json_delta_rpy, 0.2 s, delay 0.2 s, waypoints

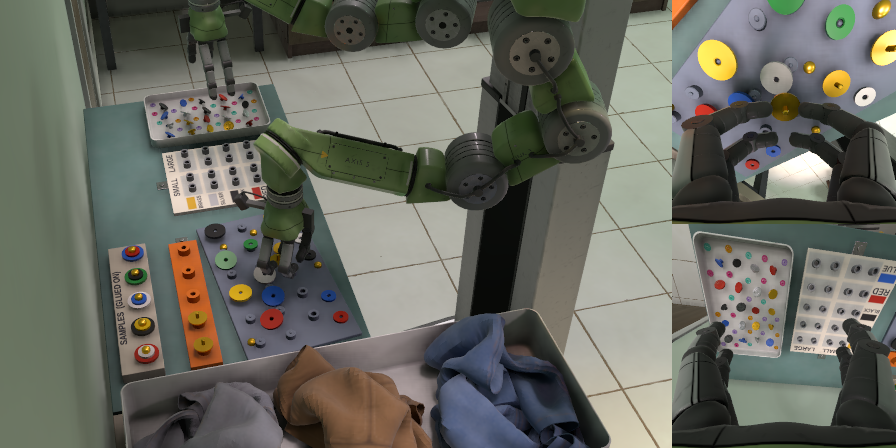R 394 -418 164, 0 0 -100, 0 100 0, 126, tips 18 -74 147, 18 74 147, -18 74 147, -18 -74 147. L 407 47 42, 0 0 -100, -68 -73 0, 25, tips 18 21 131, 18 -19 130, -18 -14 129, -18 14 129. Base. Camera 803 1208 1174, -30 -70 -65, -92 38 0

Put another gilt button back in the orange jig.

{"right": {"position": {"x": 0.9, "y": -0.1, "z": -0.4}, "ring": {"ring_x": 0.0, "ring_y": 0.1, "ring_z": 0.0}}, "left": {"position": {"x": 47.4, "y": -1.4, "z": 8.0}, "rotation": {"roll": 0.0, "pitch": 0.1, "yaw": 4.1}, "grip": 0.08, "thumb": {"thumb_x": 0.0, "thumb_y": -3.3, "thumb_z": -1.7}, "index": {"index_x": 0.0, "index_y": 4.5, "index_z": -1.8}, "middle": {"middle_x": 0.0, "middle_y": 0.4, "middle_z": 0.1}, "ring": {"ring_x": 0.0, "ring_y": -0.4, "ring_z": 0.1}}}
